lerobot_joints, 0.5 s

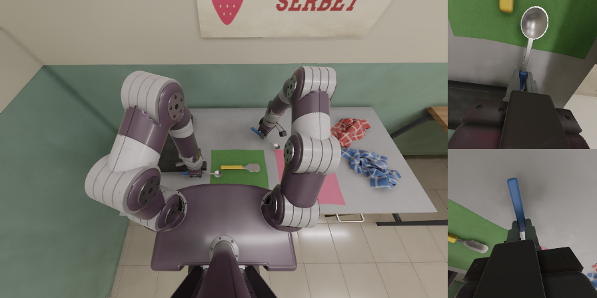R joints 5 38 21 96 0 26 -50, 463 -223 856, 1 0 -100, 70 -72 0, 15. L joints -20 8 45 129 -4 -2 -67, 245 121 857, 0 0 -100, -100 2 0, 15. Torso joints 704. Base. Head 0 62. Camera 7 -1 1561, 47 0 -88, 0 -100 0
{"right_j1.pos": 4.9, "right_j2.pos": 37.5, "right_j3.pos": 20.5, "right_j4.pos": 95.7, "right_j5.pos": 0.5, "right_j6.pos": 25.7, "right_j7.pos": -49.7, "right_grip.pos": 16, "left_j1.pos": -20.0, "left_j2.pos": 8.2, "left_j3.pos": 44.8, "left_j4.pos": 129.1, "left_j5.pos": -3.7, "left_j6.pos": -2.2, "left_j7.pos": -67.3, "left_grip.pos": 16, "t1.pos": 704.3, "forward.pos": 0.0, "left.pos": 0.0, "turn_left.pos": 0.0, "pan.pos": 0.1, "tilt.pos": 62.1}

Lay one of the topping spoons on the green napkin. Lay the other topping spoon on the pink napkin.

{"right_j1.pos": 21.8, "right_j2.pos": 30.8, "right_j3.pos": 24.9, "right_j4.pos": 107.2, "right_j5.pos": 0.6, "right_j6.pos": 16.5, "right_j7.pos": -84.8, "right_grip.pos": 0, "left_j1.pos": -37.0, "left_j2.pos": 15.7, "left_j3.pos": 39.8, "left_j4.pos": 118.6, "left_j5.pos": 0.3, "left_j6.pos": 5.6, "left_j7.pos": -53.8, "left_grip.pos": 0, "t1.pos": 705.4, "forward.pos": 0.0, "left.pos": -0.1, "turn_left.pos": 0.0, "pan.pos": 0.1, "tilt.pos": 62.1}
